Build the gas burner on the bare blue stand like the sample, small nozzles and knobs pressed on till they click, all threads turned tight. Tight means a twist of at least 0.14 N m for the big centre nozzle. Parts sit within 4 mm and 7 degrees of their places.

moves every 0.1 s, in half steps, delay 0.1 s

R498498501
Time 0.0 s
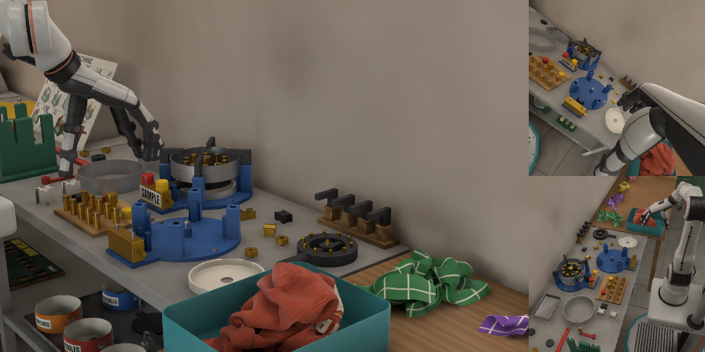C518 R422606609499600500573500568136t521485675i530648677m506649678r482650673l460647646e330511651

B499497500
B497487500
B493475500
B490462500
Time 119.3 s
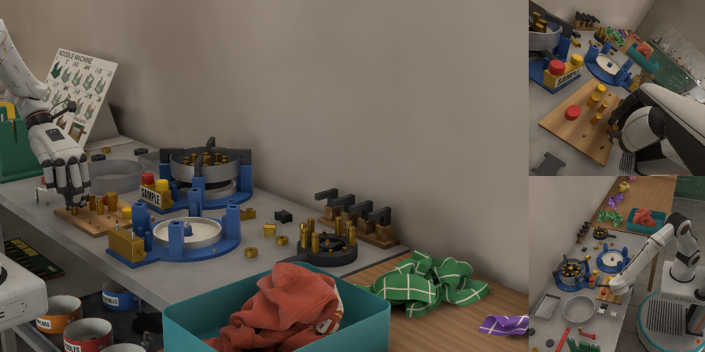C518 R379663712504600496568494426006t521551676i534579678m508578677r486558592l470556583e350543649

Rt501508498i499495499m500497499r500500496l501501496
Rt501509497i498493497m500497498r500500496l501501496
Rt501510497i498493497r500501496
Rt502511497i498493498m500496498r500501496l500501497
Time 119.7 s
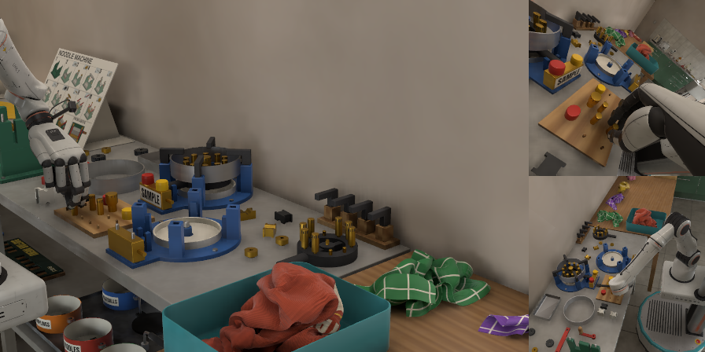C518 R379663712504600496568494426005t521552676i534579678m509578677r486558586l470557577e350543649

Rr500501496l500501497
R499494498r499501496l500501497
R499472498
R500448497i499492497r499501497l500501498
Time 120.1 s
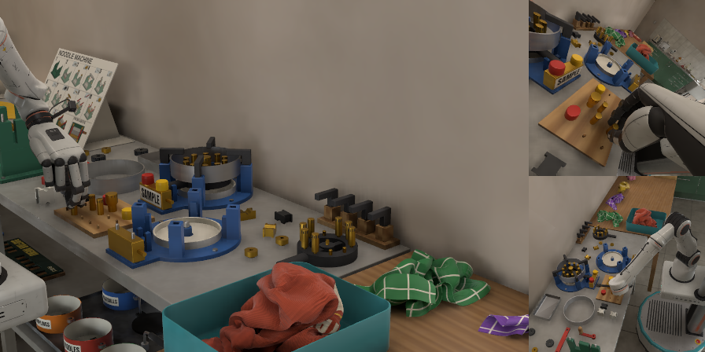C518 R379662712504600496568494427005t521552676i534579679m509578677r486559582l470558574e350543649

R510426493500498500500
R522418487500492500500t502513496r500502498l500501499
R552438473500482500500t502515496i497491497m500495498r500502499
R579468459500472500500t502516495i497490496m500494498
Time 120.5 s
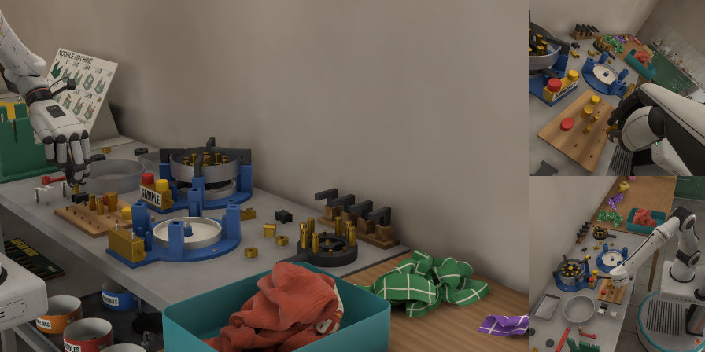C518 R384646710504600497572495431004t521552676i534578678m509577677r486560579l469560572e351537638

R596482452499468498500
R598486451499466498500
R599486450500466497500t503516495
R599486450500466497500
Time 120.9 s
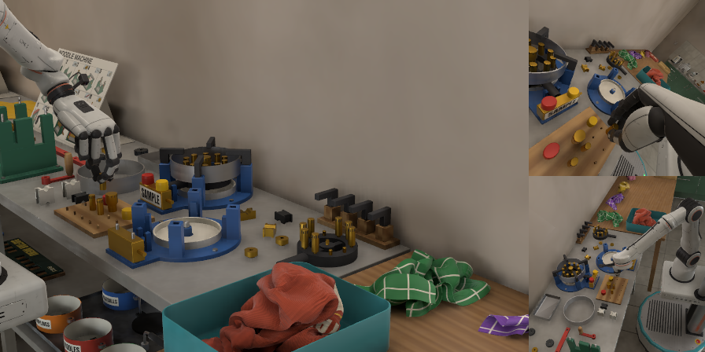C518 R405643700503600498587496451004t521552676i534579678m509577677r486561579l469560572e354532622

R596488449499466496500
R596490449499466496500
R599494450499466496500
R599496450500466497500
